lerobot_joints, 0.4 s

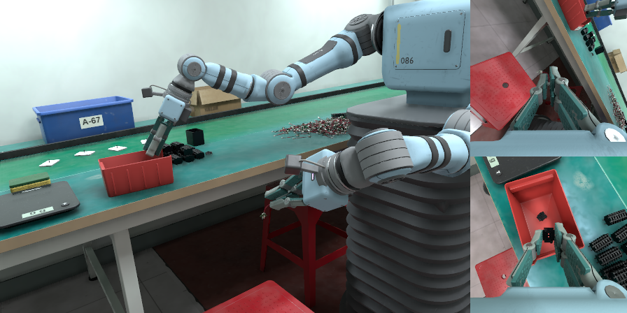R joints 60 17 54 1 -83 -166, 632 -398 842, 48 -23 -84, -44 -90 0, 20. L joints 46 -2 55 56 -88 158, 538 -1 794, 13 -85 -52, -54 -50 68, 3. Torso joints 208. Camera 920 484 1068, -50 -82 -29, -84 54 -8
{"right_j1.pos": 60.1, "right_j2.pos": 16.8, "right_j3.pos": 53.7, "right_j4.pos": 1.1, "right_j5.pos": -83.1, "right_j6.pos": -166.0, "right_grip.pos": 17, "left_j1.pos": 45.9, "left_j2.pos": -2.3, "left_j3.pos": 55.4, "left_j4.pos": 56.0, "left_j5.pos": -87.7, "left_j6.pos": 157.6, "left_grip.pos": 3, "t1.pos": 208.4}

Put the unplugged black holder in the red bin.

{"right_j1.pos": 62.9, "right_j2.pos": 16.4, "right_j3.pos": 36.8, "right_j4.pos": 0.7, "right_j5.pos": -66.8, "right_j6.pos": -166.5, "right_grip.pos": 0, "left_j1.pos": 45.9, "left_j2.pos": -2.3, "left_j3.pos": 55.4, "left_j4.pos": 56.1, "left_j5.pos": -87.6, "left_j6.pos": 157.5, "left_grip.pos": 0, "t1.pos": 208.4}
